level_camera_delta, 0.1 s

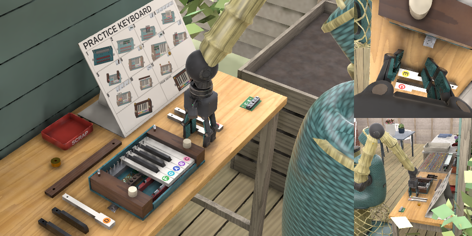R 66 1027 1265, 0 100 0, -80 0 59, 56. Camera 1049, 0 61 79, 100 0 0

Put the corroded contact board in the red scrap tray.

R500490500
